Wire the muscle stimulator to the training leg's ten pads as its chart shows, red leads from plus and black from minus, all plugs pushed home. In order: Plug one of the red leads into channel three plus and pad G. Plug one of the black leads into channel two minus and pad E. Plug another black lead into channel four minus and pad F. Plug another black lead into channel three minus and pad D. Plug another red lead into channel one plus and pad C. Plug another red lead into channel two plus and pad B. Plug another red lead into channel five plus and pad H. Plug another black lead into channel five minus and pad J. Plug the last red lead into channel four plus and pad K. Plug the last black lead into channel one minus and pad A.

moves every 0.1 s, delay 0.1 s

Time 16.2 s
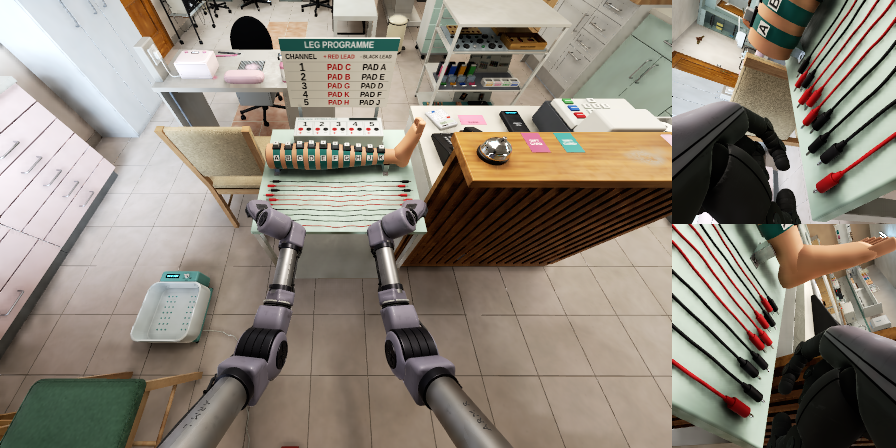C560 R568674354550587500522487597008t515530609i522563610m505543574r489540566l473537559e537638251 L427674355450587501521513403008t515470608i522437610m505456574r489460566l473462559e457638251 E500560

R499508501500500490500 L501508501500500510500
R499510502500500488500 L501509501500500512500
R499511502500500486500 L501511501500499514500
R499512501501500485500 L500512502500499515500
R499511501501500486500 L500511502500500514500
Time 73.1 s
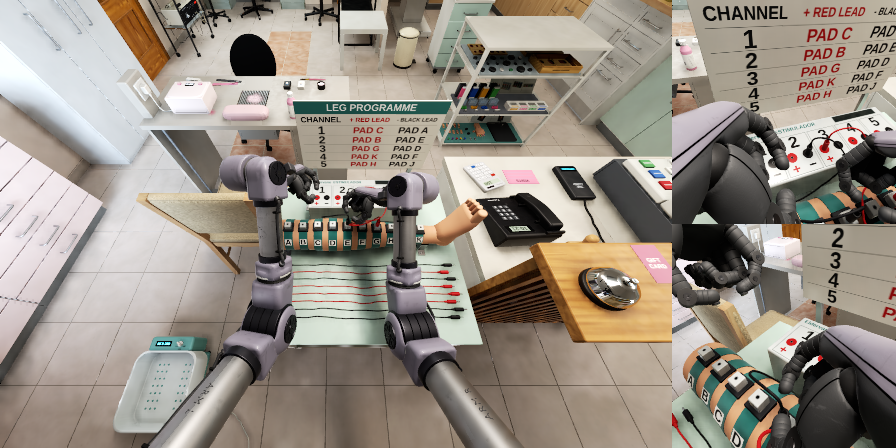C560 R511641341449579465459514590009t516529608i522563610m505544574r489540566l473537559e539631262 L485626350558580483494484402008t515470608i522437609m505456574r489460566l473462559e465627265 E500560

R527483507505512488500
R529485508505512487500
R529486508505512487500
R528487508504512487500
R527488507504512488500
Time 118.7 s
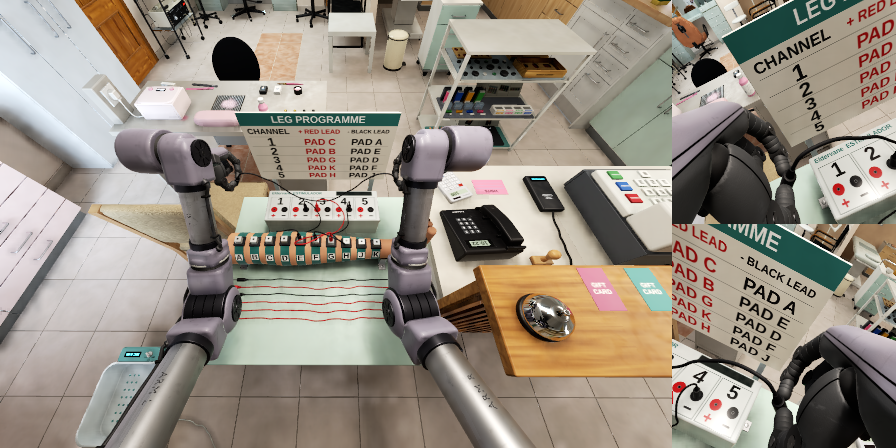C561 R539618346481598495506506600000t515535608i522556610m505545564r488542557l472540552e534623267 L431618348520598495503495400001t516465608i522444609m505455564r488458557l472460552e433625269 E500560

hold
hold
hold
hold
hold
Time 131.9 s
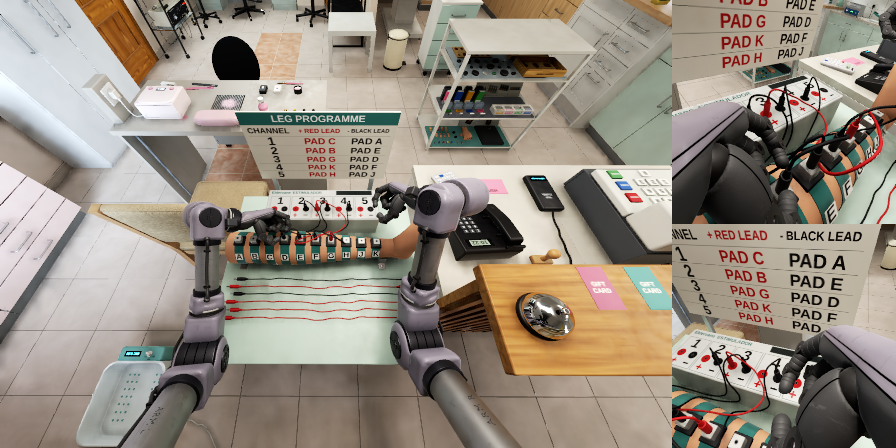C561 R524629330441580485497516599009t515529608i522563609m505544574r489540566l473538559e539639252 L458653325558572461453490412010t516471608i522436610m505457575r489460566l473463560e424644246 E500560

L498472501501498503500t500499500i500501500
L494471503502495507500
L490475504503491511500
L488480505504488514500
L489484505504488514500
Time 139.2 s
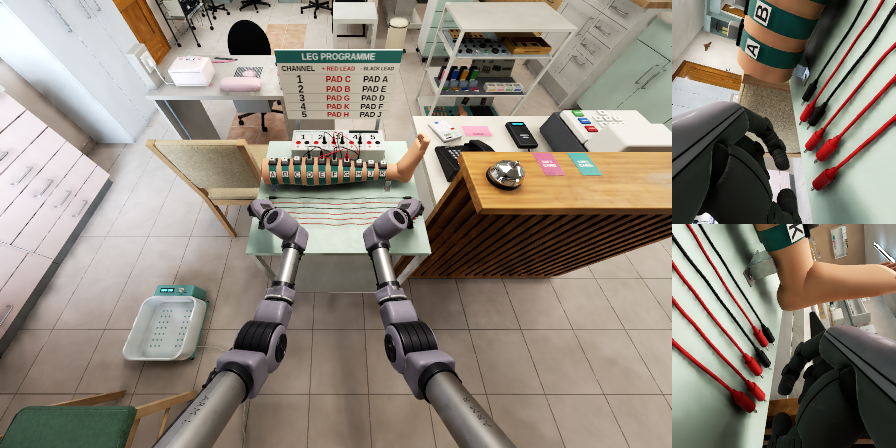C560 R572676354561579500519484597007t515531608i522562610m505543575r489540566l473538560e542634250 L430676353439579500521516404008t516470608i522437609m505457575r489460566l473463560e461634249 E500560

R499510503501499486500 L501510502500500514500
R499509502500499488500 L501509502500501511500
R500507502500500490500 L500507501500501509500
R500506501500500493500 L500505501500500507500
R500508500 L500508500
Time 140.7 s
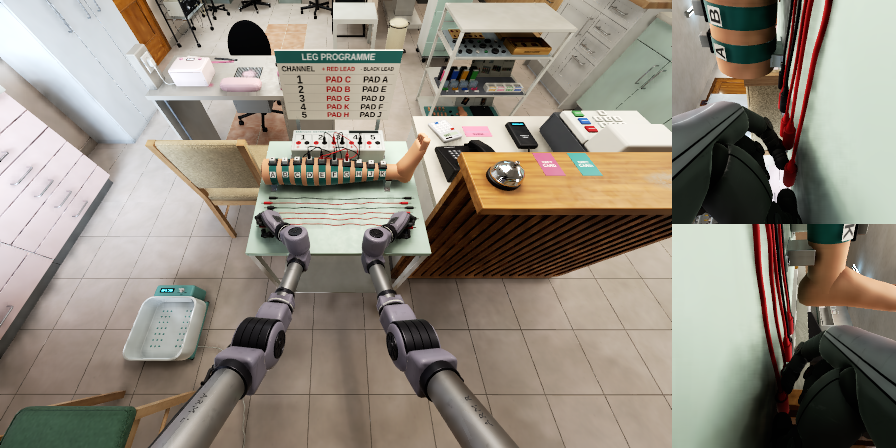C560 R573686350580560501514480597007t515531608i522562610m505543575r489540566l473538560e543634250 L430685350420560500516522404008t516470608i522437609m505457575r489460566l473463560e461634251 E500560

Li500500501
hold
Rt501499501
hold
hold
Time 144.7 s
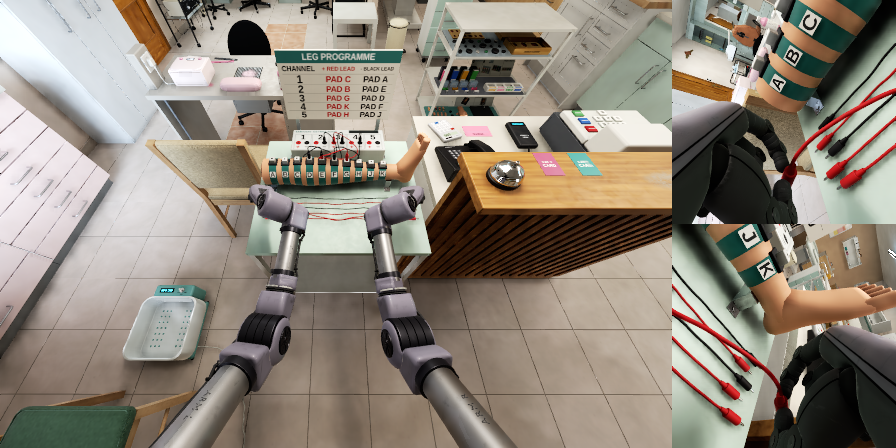C560 R568660357547588502513490599000t515535608i522556610m505545563r488543556l472540551e540632253 L437660358454589501515509402000t515461608i522440609m505455563r488457556l472460551e464630254 E500560

R502456504497497519500 L519456515497503481500
R503454503498497519500 L521454516498503481500
R504455502498497519500 L521456515498503481500
R506455501497498519500 L521456515498504481500
R506454501497498518500 L521455516497504481500
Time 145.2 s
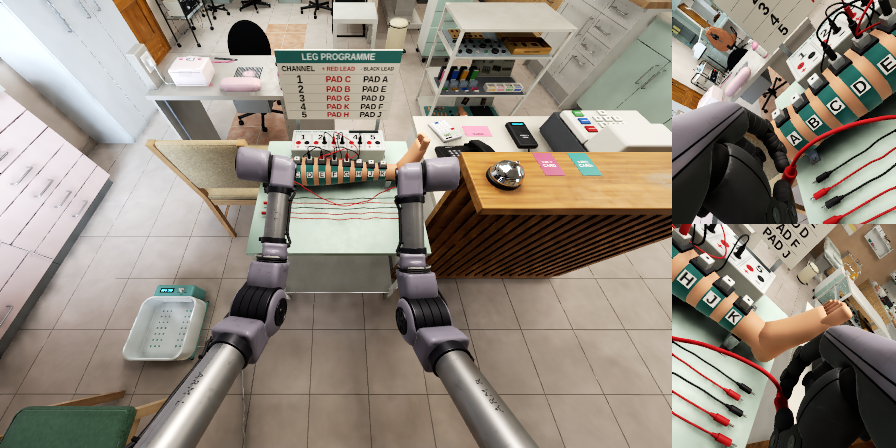C560 R567637359514599501510498599000t515535608i522556610m505545563r488543556l472540551e549624263 L448637365486599499510501401000t515461608i522440609m505455563r488457556l472460551e462617267 E500560

R505457501498498517500 L521458515497503483500
R504462501498498516500 L518462513498502485500
R504469501498498514500 L515469511499502487500t502492496i500507497
R503478501498499510500 L511477508499501490500t502493496i500506497
R502489501499500506500t502507497i499493496 L506488504t502495497i500504498
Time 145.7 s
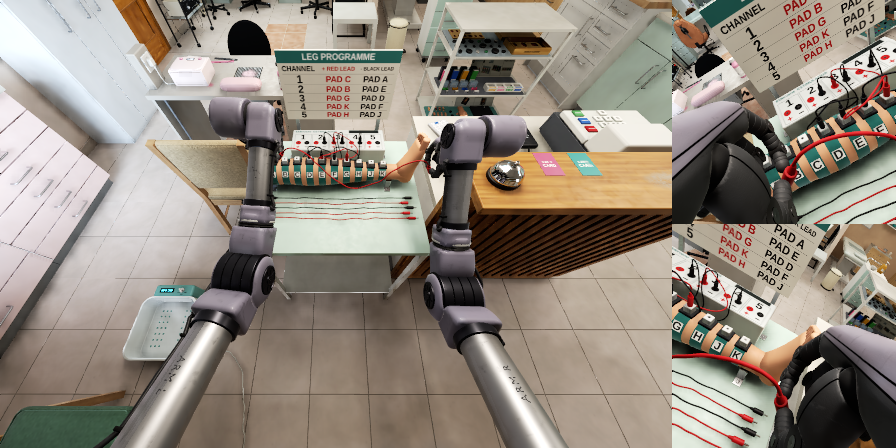C560 R568617359487599497505503600000t515535608i522556610m505545563r488543556l472540551e561613272 L459618372513599496505495400000t515461608i522440609m505455563r488457556l472460551e459600277 E500560

R501497500t502504498i500496497 L501497501500500498500t501496498i500503498
Rt502503499i500496498 L500501499m500500501r500500501l500500501
Rm500500501 Li500503499
Rr500499501l500500501
hold
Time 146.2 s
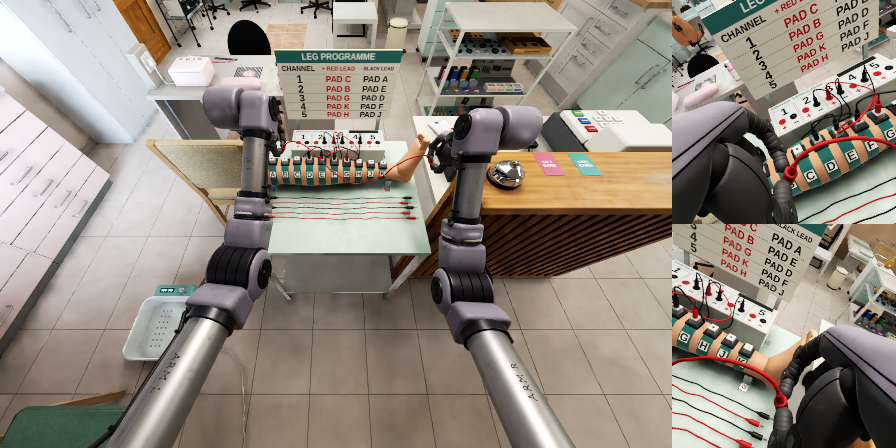C560 R569613359480598496504505600001t516535608i522557610m505545563r488543556l472540551e564611273 L461613373520598495503494400000t515461608i522440609m505455563r488457556l472460551e458598278 E500560

R500501501 L500501501
hold
hold
hold
hold
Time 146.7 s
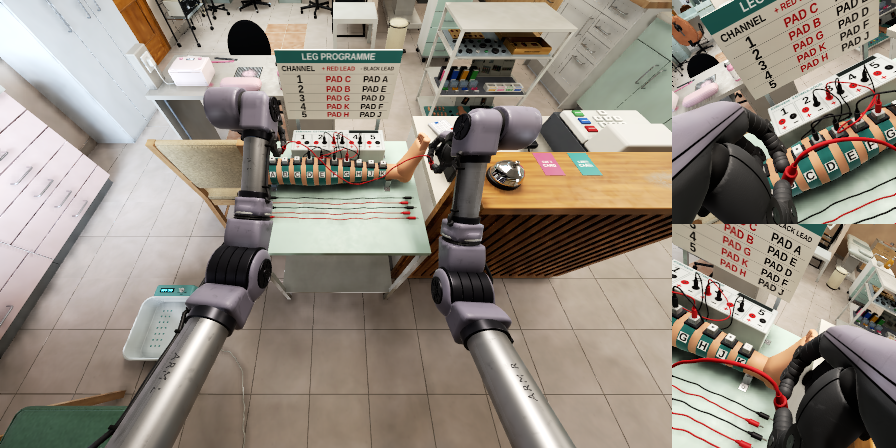C560 R569613359480598496505505600001t516535608i522556610m505545564r488542557l472540552e564611273 L461613374520598495503494400000t515461608i522440609m505455564r488457557l472460552e458598278 E500560

hold
B502501500
B507504500
B516510500
L499499501 B525517500
B534523500
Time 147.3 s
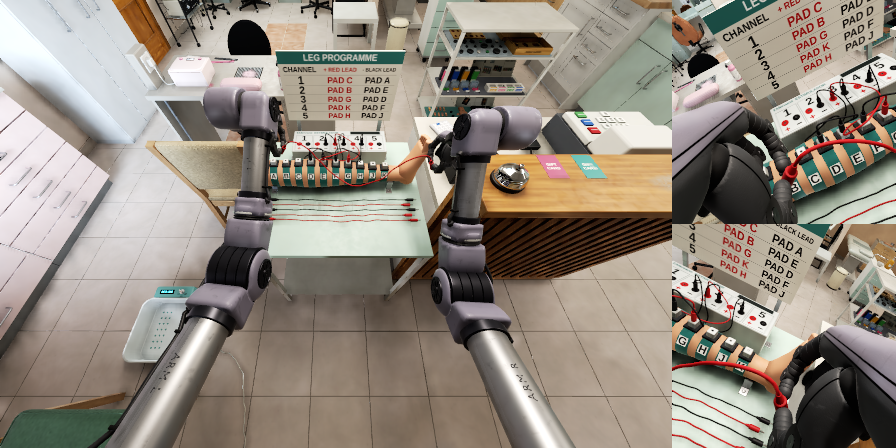C560 R566617364480598496506505600001t516535608i522556610m505545564r488542557l472540552e561615277 L459617380520598495503494400000t515461608i522440609m505455564r488457557l472460552e455602283 E500560

B541528499
B548532499
B553535500
B555536500
B557537499
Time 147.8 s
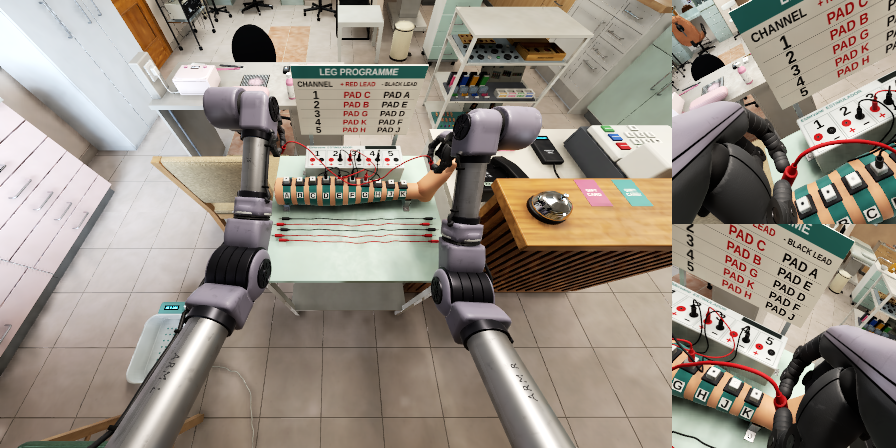C559 R568614365480598496505505600001t516535608i522556610m505545564r488542557l472540552e563612278 L460614379520598495503494400000t515461608i522440609m505455564r488457557l472460552e457599284 E500560

B557537499
B554536500
B551535500
B548532500
B542527499
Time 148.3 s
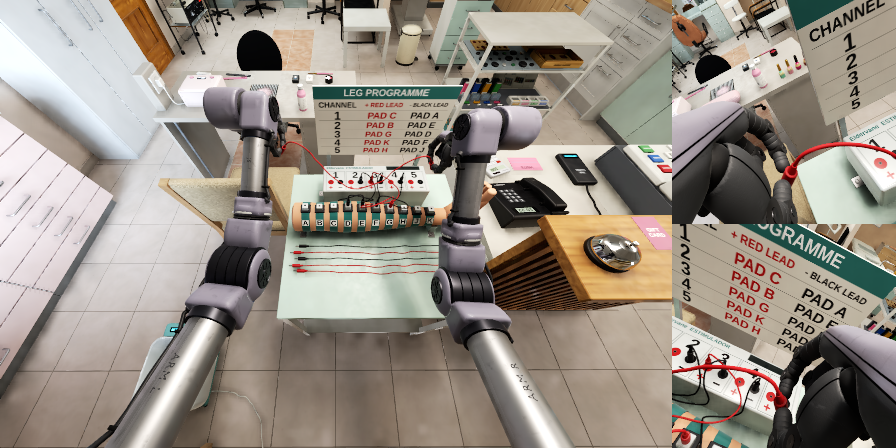C560 R567615364480598496505505600001t516535608i522556610m505545564r488542557l472540552e562613278 L460615379520598495503494400000t515461608i522440609m505455564r488457557l472460552e456600284 E500560

Rt500504499 B534522499
B526518500
B516511500
B507505500
hold
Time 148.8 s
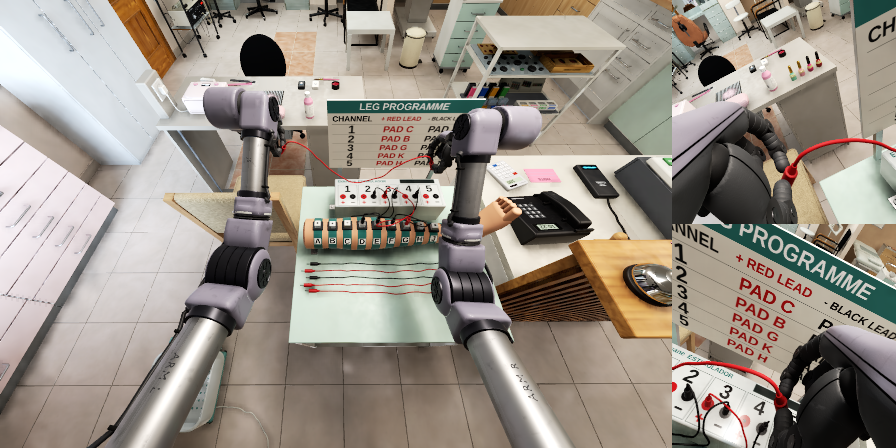C561 R567617360480598496505505600000t515535609i522557610m505545564r488542557l472540552e562615273 L460617375520598495503494400000t515461608i522440609m505455564r488457557l472460552e456601280 E500560

hold
hold
hold
hold
hold
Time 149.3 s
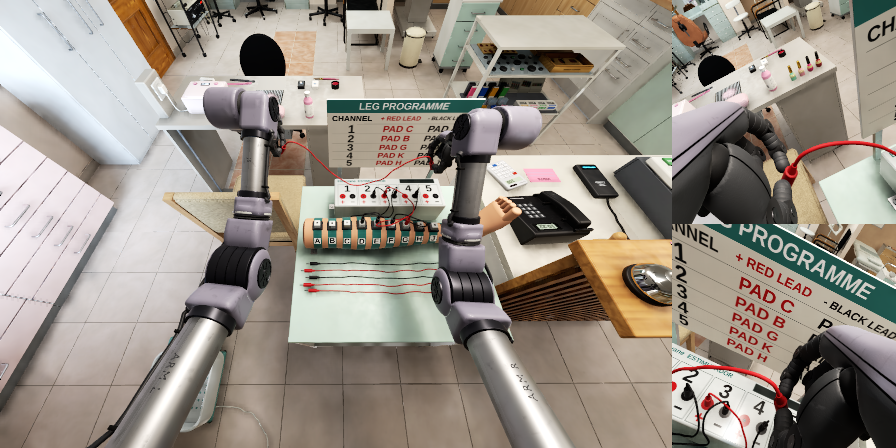C561 R567617360480598496505505600000t515535609i522557610m505545564r488542557l472540552e562614273 L460617375520598495503494400000t515461608i522440609m505455564r488457557l472460552e456601280 E500560

hold
R499500499 L501501500
R493503496499500503500t501506497i499494496m500500501 L509505499499500496500t501494498i499506497m500500501r500501501
R485507492498499507500t501509496i499491495 L518510498499501492500t502492496i500509495
R477511487497498511500m500500499l500500499 L527515497498501489500t502491496m500500499r500500499
R472513484497498514500t502509496r500501499 L534519497498501486500t502491495
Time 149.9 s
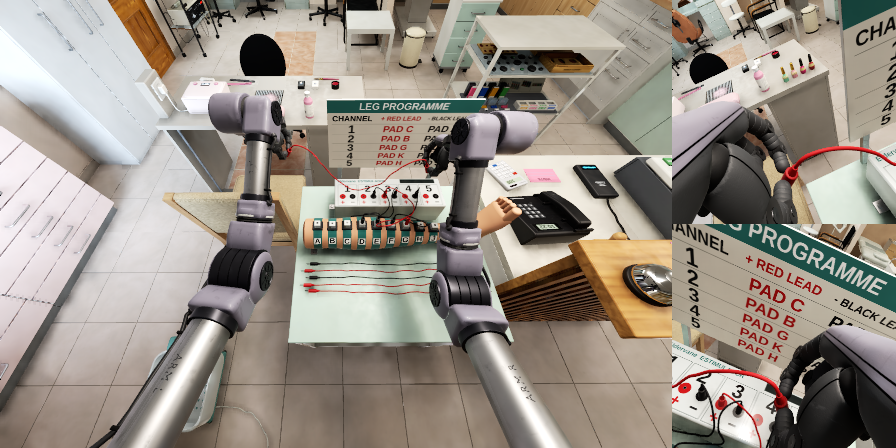C561 R563618358474596494504507600000t515536608i522556610m505545565r488542557l472540552e562616272 L465620374527596494502493400000t515461609i522441609m505455564r488458557l472460552e457603279 E500560

R467515481497498516500 L540523496497501483500l500500499
R466515481496498516500t503512495i499488493 L542524496497501482500t502489494i499509495
R469514483496498515500t503514493i499487491 L543525496498501482500t503487493i499511494
R474512485497498513500t504516492i499485490 L543526496498501483500t503485492i499513493
R480510488497499510500t504517490i499483488 L542530496498501484500t504483490i499515492
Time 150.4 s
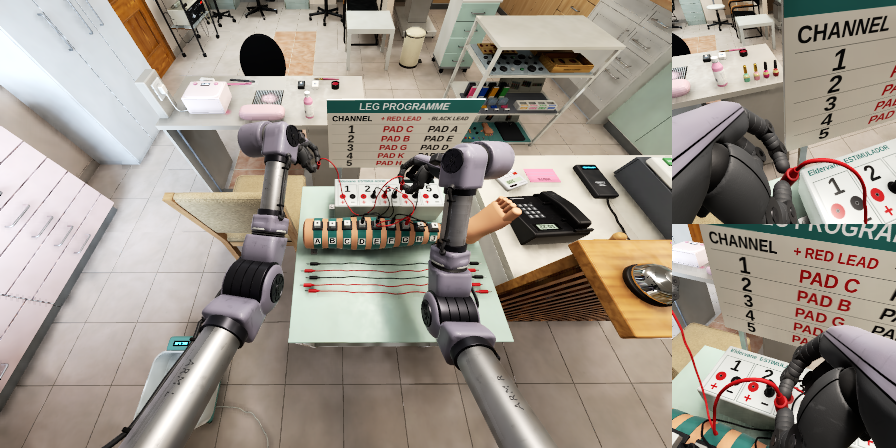C561 R547625349451586488498513599000t514536608i522556610m505545563r488543556l472540551e559627265 L486630373552585489497488401000t514461609i522441609m505455563r488457556l472460551e461609275 E500560

R485506492498499508500t504516491i499484489 L538533497498501485500t505481488i499516490
R492503496t503512494i499488492m500501499r500500499l500501499 L531538497498501490500t506479485i499517489
Rt503509496i499490494 L522541498499500494500
L512537499
L506532499i499516490
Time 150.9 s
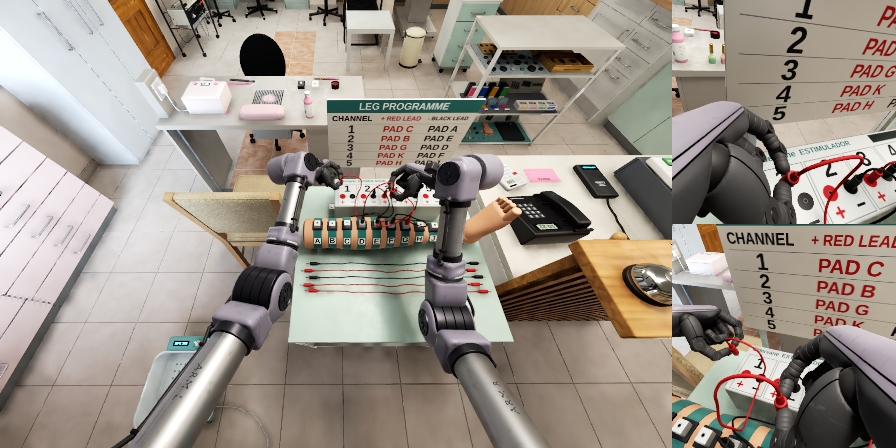C561 R540628345442580485495515599000t514536608i522556610m505545562r488543555l472541550e558631261 L504648371569571484493485401000t514461610i522442608m505455563r488457556l472460551e465612273 E500560

L502522500
L500514501t506480486i499514492
L500506500t504485490i499510495m500500499r500499499l500499500
L500502500t504489493i500506498
hold
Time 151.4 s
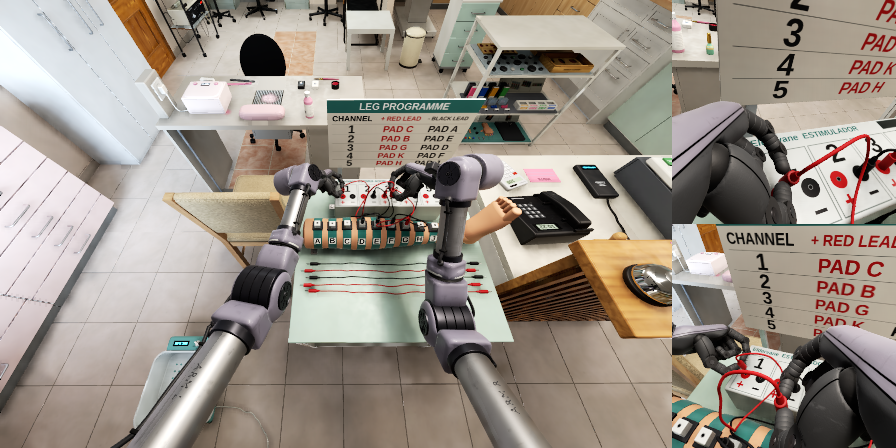C561 R540628345442580485495515599000t515536608i522556610m505546562r488543555l472541550e559631261 L506658370569571485493486401000t514461610i522442608m505455562r488457555l472460551e465612273 E500560

hold
Li499507496
hold
hold
R500500499 L500499499
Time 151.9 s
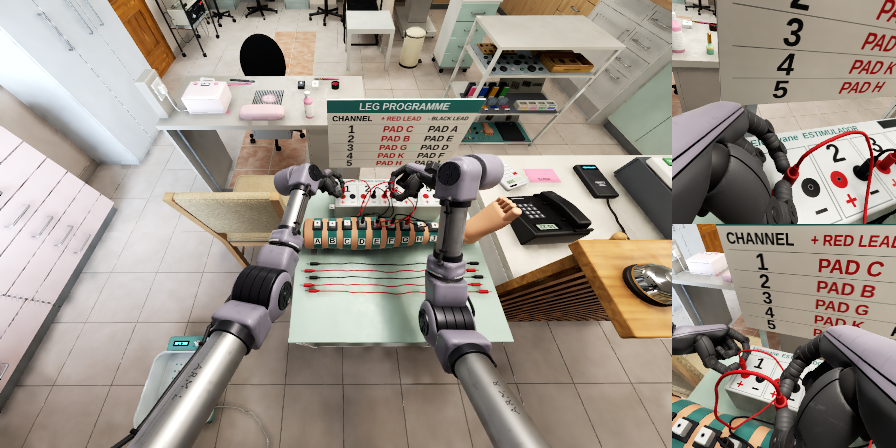C561 R540628345442580485495515599000t515536608i522556610m505546562r488543555l472541550e559631261 L506658370569571485493486401000t515461609i522441609m505455562r488456555l472459551e465612273 E500560

hold
hold
hold
L500501500499500498500
L499502500499500496500
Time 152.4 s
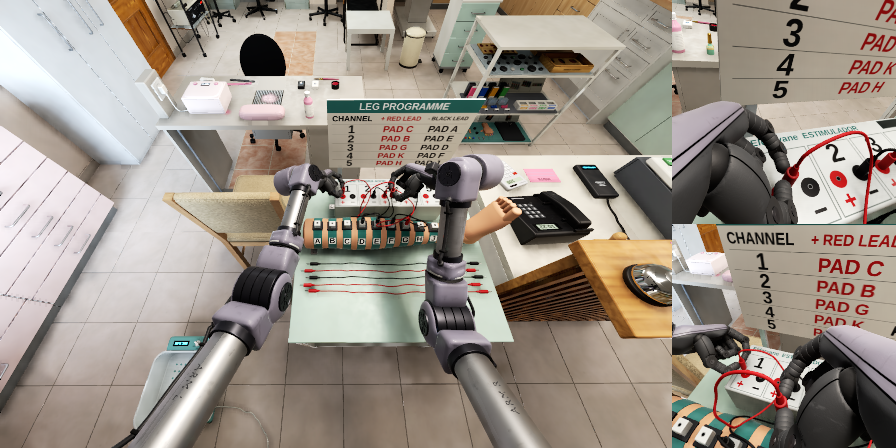C561 R540628345442580485495515599000t515536608i522556610m505546562r488543555l472541550e559631261 L506658370569571485493486401000t515461609i522441609m505455562r488456555l472459551e465612272 E500560

L498503501499500496500
L499504501499500497500
L500504500
L500504500
L500504500
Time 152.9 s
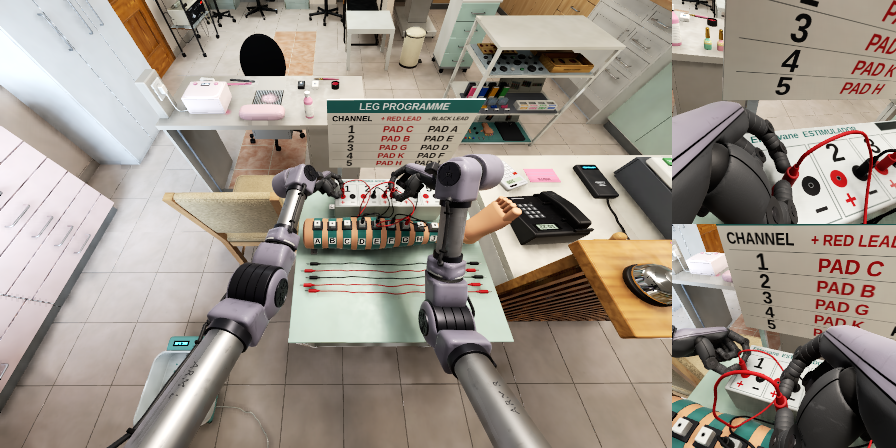C561 R540628345442580485495515599000t515536608i522556610m505546562r488543555l472541550e559631261 L506660370573567484492485402000t515461609i522440609m505455562r488456555l472459551e463611274 E500560

L500503500
hold
hold
Lt502488493i499510495m500500501r500500501
Lt503486491i499512493
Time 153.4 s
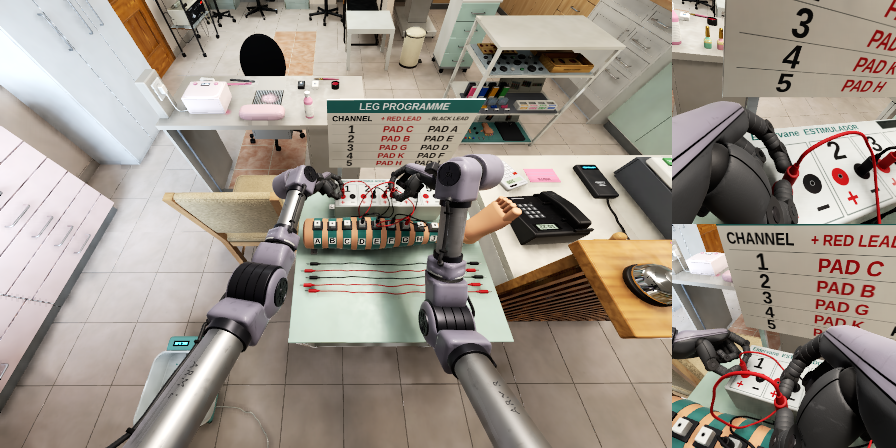C561 R540628345442580485495515599000t515536608i522556610m505546562r488543555l472541550e559631261 L506661370573567484492485402000t515461609i522440609m505455562r488456555l472459551e463610274 E500560

L500502500t503483489i499515491
L500503499t504481488i499516490
L500504498t504480486i498518488
L500506498
L500507498
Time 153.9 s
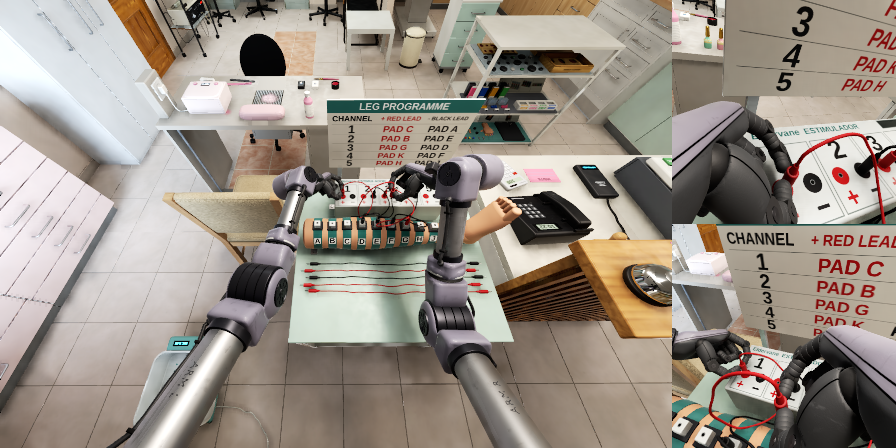C561 R540628345442580485495515599000t515536608i522556610m505546562r488543555l472541550e559631261 L506661370573567484492485401000t515461609i522440609m505455563r488456556l472459551e463611274 E500560

L500507498
L500508498
L500510497
L500511496
L501510496
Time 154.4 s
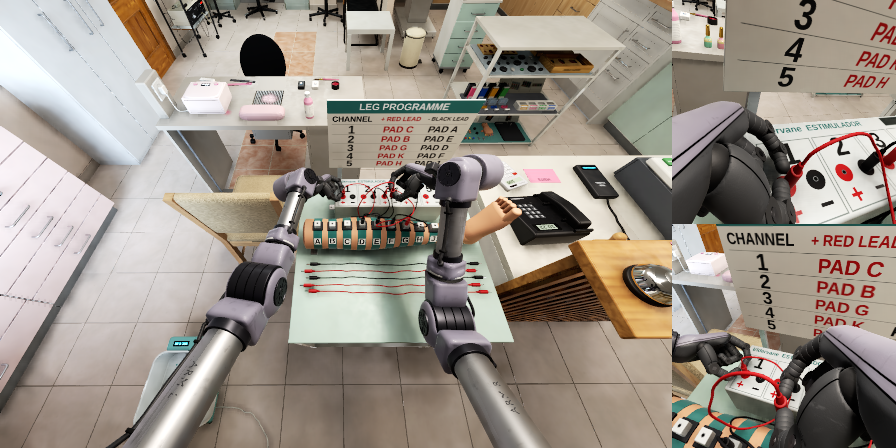C561 R540628345442580485495515599000t515536608i522556610m505546562r488543555l472541550e559631261 L506663370573567484492485401000t514459607i522441609m505455563r488456556l472459551e463610274 E500560

R500500499 L503507496t503489495i499513494
Lt503489494i499513493
L504503498t500506504i500498503m500501511r501504510l501503509
Lt501504504i500501503
Li500502503
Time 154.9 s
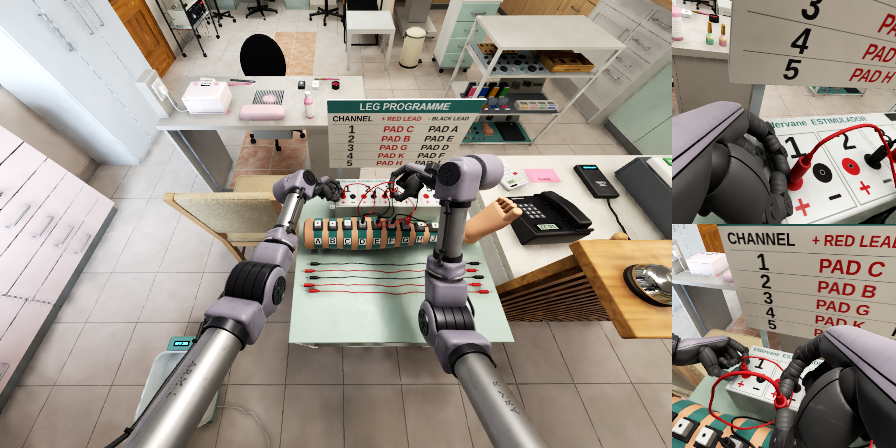C561 R540628345442580485495515599000t515536608i522556610m505546562r488543555l472541550e559631261 L505666370573567484493485401000t515453605i522445607m505456565r488458558l472460552e462610275 E500560

L501501499500500500500i500502502
L502501499t500501502i499503501
Lt501497499i500504498r500499500
Lt502489493i499511493m500500498r500499498l500500498
Lt504482488i499516488m500500497r500500497
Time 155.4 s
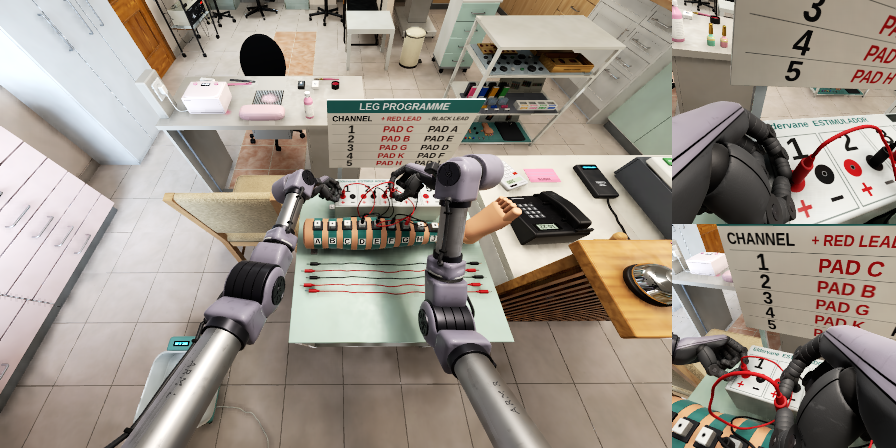C561 R540628345442580485495515599000t515536608i522556610m505546562r488543555l472541550e558631261 L504665370573567485493485401000t515457608i521448609m505456574r489460566l473462560e462610275 E500560

Rt504509495r500500501l500500501 L500500500500500500500t503485490i499514490m500500497r500500497l500500497
Lt503491495i500508495m500500497r500500497
Lt502497498i500503498m500500497r500500497l500500498
Lt502502501i500498501m500500497r500500497l500500498
Lt501503501i500498501
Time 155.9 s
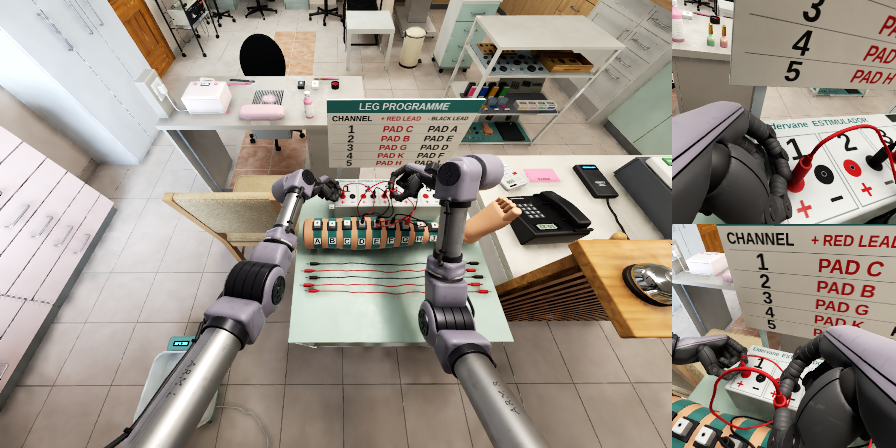C561 R540628345442580485495515599001t516535609i522556610m505546562r488543556l472541551e558631261 L504665370573567485493485401000t513455606i521449608m505456569r489460561l473462556e462610275 E500560

L501501499t501506501i501495501m500501500r500500501
L502501499t500512502i501490501m500500504r500500504l500500503
Lt500515501i501487501m500500506r500500506l500500505
Lt500513501m500500503
Lm500500503
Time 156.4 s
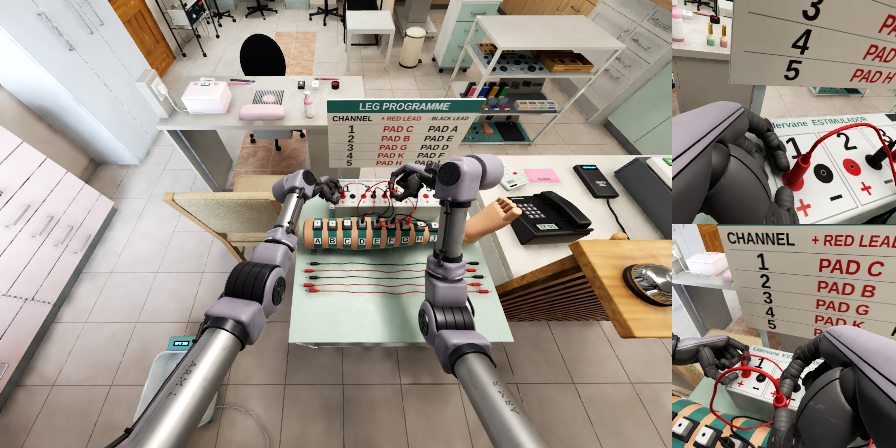C561 R540628345442580485495515599001t516535608i522556610m505546562r488543556l472541551e558631261 L505665370573567485493485401004t515467608i522439609m505457571r489460563l473462557e462610274 E500560

Lt500502500i500499500m500500504r500500501
Lt500499500i500501500m500499504
L500500499
hold
Lt501499500i500501500
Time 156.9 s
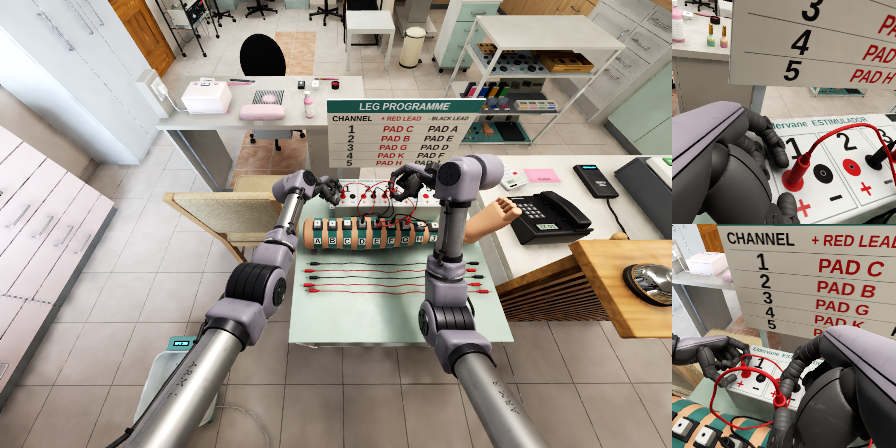C561 R540628345442580485495515599001t516535608i522556610m505546562r488543556l472541551e558631261 L505665370573567485493486401012t515473608i523435610m505456576r489460566l473462560e462611274 E500560

L502498500499501502500t501499500
L503495501499501504500
L504493501500500505500m500500499
L504493501500500505500
Rt501510496 L504494500500500506500
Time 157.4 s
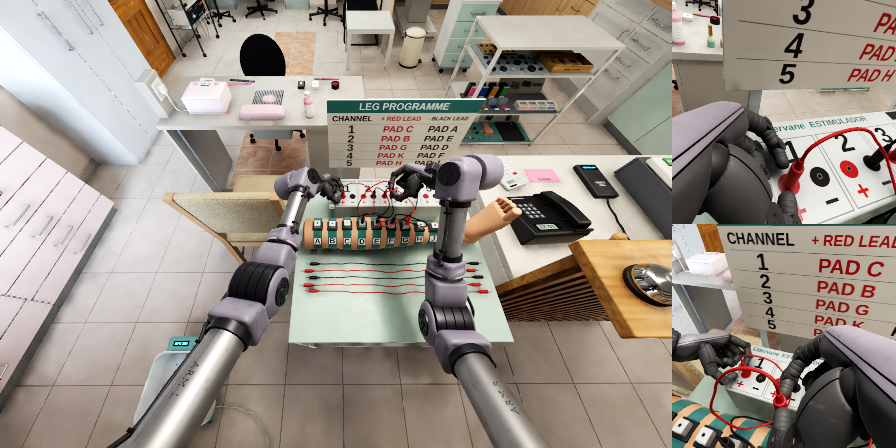C561 R540628345442580485495515599001t516535608i522556610m505546562r488543556l472541551e558631261 L505664370569570484493485401011t516472609i522436610m505456576r489460566l473462560e464610274 E500560

L503493502500500506500m500500499
L504495501499501505500
L504494501499501505500
hold
hold
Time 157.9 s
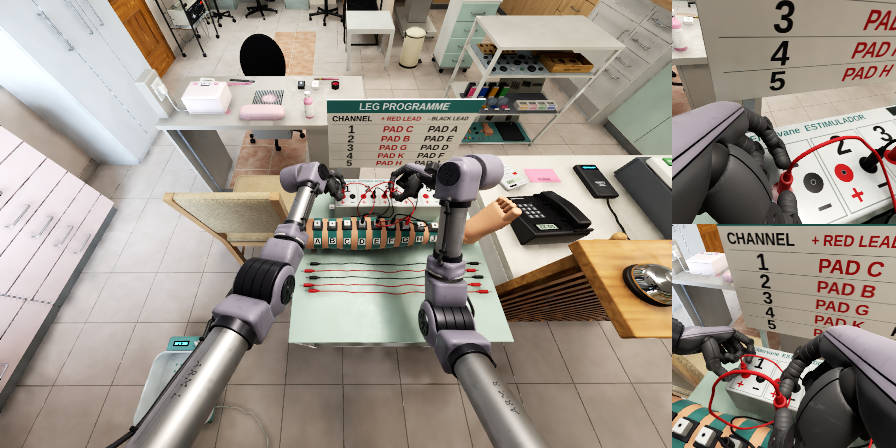C561 R540628345442580485495515599000t516535609i522556610m505546562r488543556l472541551e558631261 L507661371562577483494483402011t516471608i522436610m505456574r489460566l473462560e467607275 E500560

L500500500
hold
L500500500
L500503501501500501500
L499505501
L500504501
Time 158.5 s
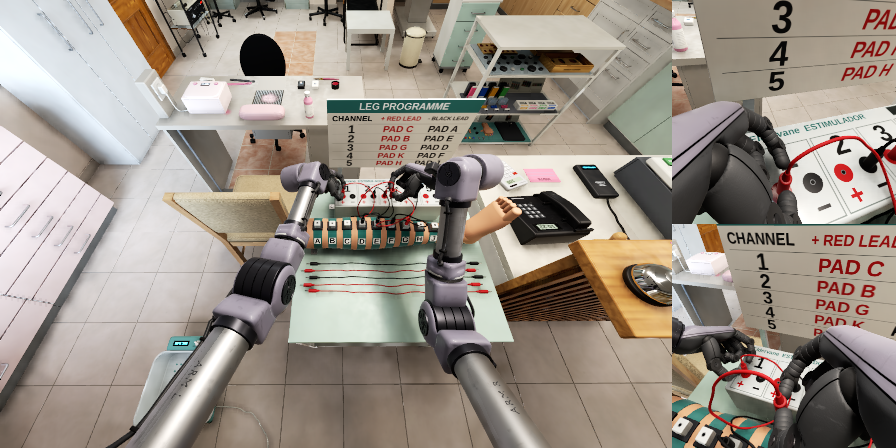C561 R540628345442580485495515599000t516535609i522556610m505546562r488543556l472541551e558631261 L507661371561578483494483402011t516471608i522436610m505456574r489460566l473462560e467607275 E500560

hold
hold
hold
L499499500500499500500t500499500i500502500
L499499500500499499500t500495500i500505500
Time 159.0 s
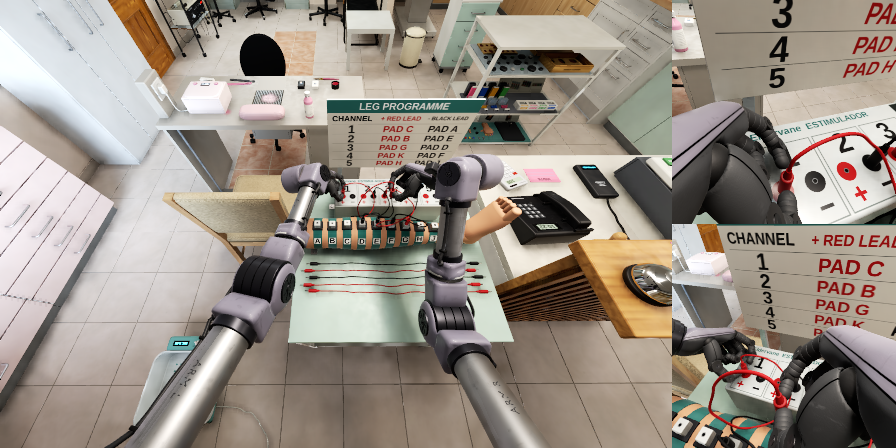C561 R540628345442580485495515599000t516535609i522556610m505546562r488543556l472541551e558631261 L507662371560578484494484402011t516471608i522436610m505456574r489460566l473462560e467606275 E500560

L500500500
Li500505500
Lt500498500i500505500
Lt500498500i500505500
Lt500502500i500503500
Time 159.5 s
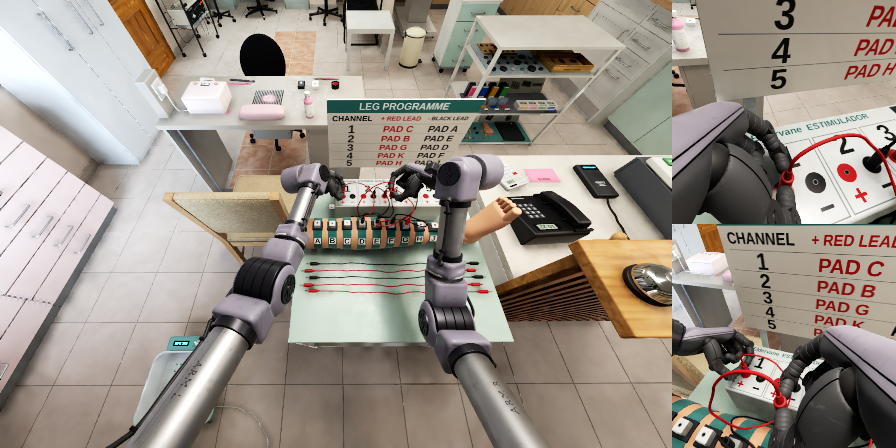C561 R540628345442580485495515599000t516535609i522556610m505546562r488543556l472541551e558631261 L507662371561577484495484401003t516467609i522441610m505456574r489460566l473462560e467607275 E500560

Lt500499498i500502498m500500499l500500499
Lt501495497i500504497m500500497r500500497l500500497
L499500500t501491496i499506496
L499500500t501493497m500500497r500500497
Lt501492497i499508496m500500497r500500497l500500498
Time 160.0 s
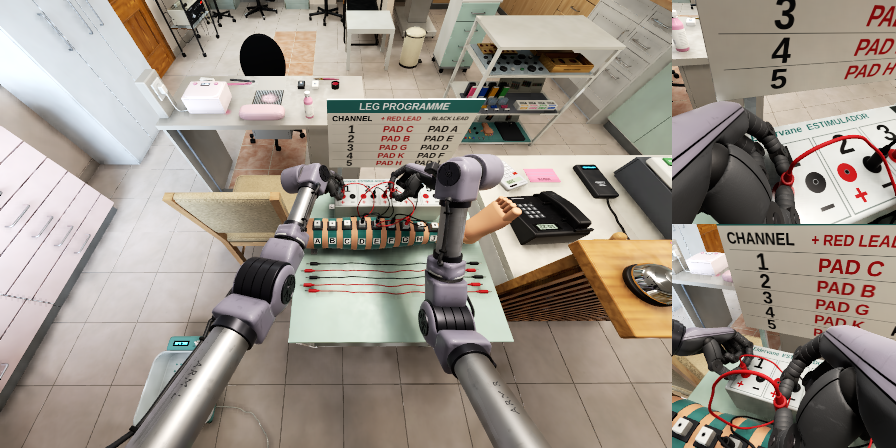C561 R540628345442580485495515599000t516535609i522556610m505546562r488543556l472541551e558631261 L507662371561577484495484401001t515466608i522444609m505456572r489460564l473462558e467607275 E500560

Lm500500497l500500498
Lm500500497r500500497l500500498
Lt502490496i499510494m500500497r500500497l500500498
L500502499t503484492i499516489m500500497l500499498
L500503499t504481490i499518487m500500497r500499498l500499498
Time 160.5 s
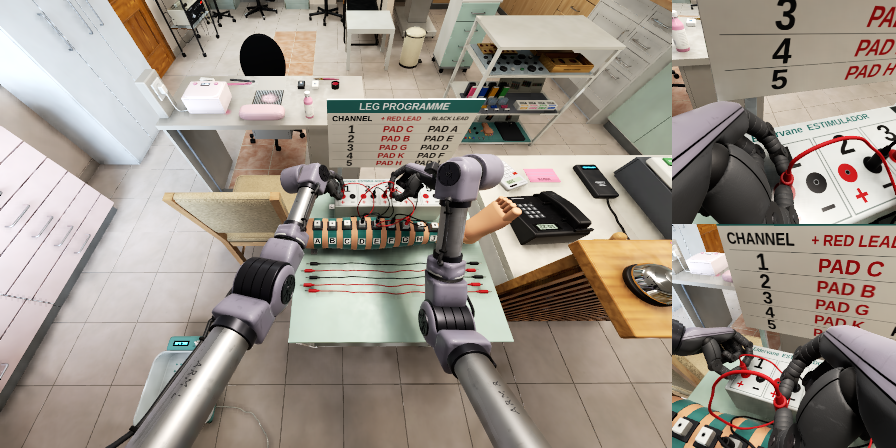C561 R540628345442580485495515599000t516535609i522556610m505546562r488543556l472541551e558631261 L507662371561577484495484401000t515465608i522444610m505456567r489460559l473462554e467607275 E500560

L500505498t504480490i499519487m500500497r500499498l500499498
L500506497
L500508497m500499498r500499499l500499499
L500509496i499520486l500499499
L500510496
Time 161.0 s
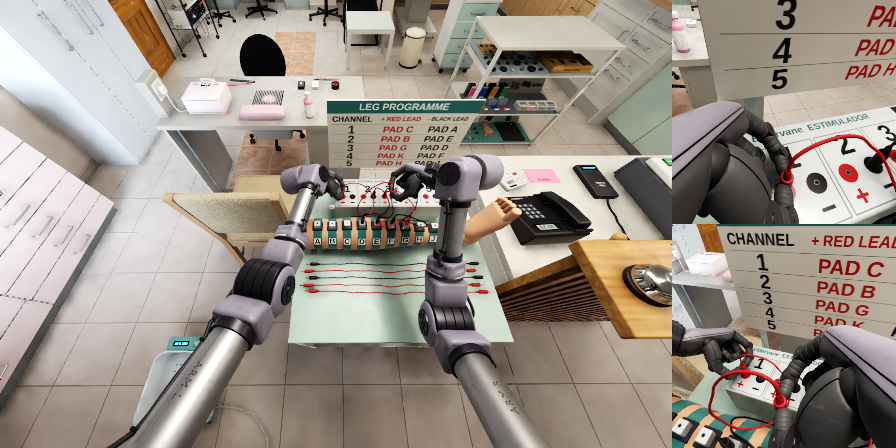C561 R540628345442580485495515599000t516535609i522556610m505546562r488543556l472541551e558631261 L507662371561577485495485401000t515465608i522444609m505456563r488459557l472461552e467607275 E500560

L500510495t504480489r500499499
hold
L500509495
hold
hold
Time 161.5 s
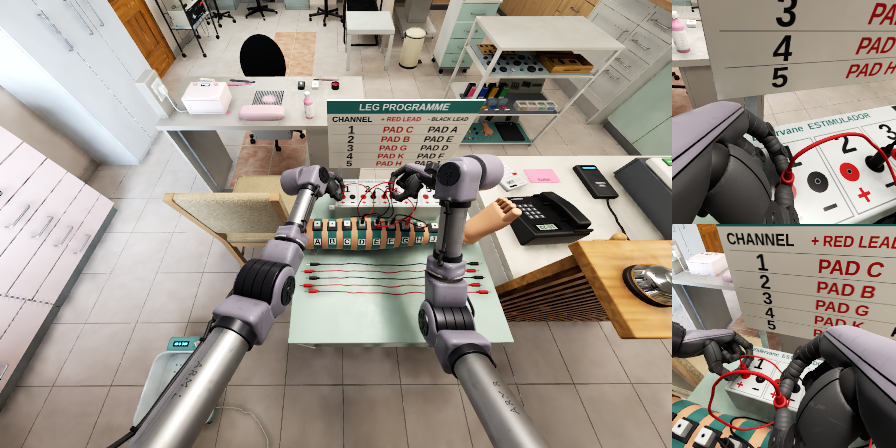C561 R540628345442580485495515599000t516535609i522556610m505546562r488543556l472541551e558631261 L507663371561577485495485401001t515465608i522444609m505455563r488457556l472460551e467608274 E500560

L500510495
hold
L500511494
L500512494
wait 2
L500508495
hold
Lt503485492i499515490
L500507495t501495498i499506497
R498501499 L500506495t500501500i500500501
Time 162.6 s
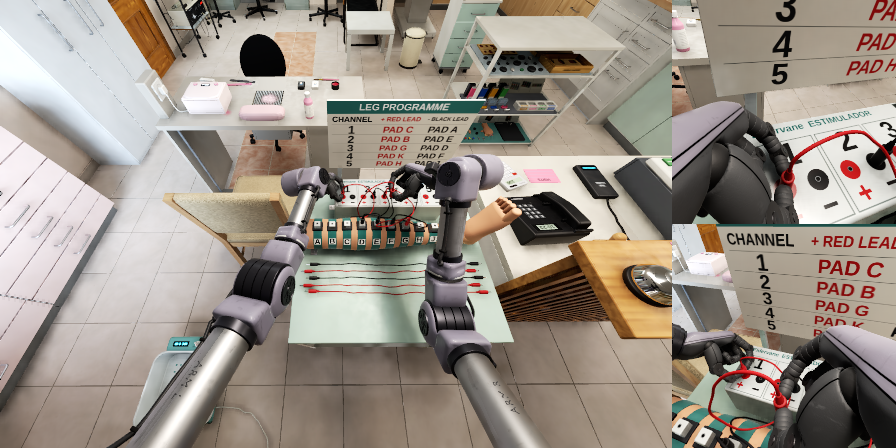C561 R540628345442580485495515599000t516535609i522556610m505546562r488543556l472541551e558631261 L507664371561578485495485401001t515465608i522444609m505455563r488457556l472460551e467608274 E500560

R491503502500496501500 L500505496i500499500
R483505506501492501500 L501503497
R475507511502489502500 L501499498t500502500i500501499
R468508513503487503500t502511494i499489493 L500497499t500504500i500499499
R463510513503485503500 L501493499t500505500i500496499m500501503r500501503l500501502
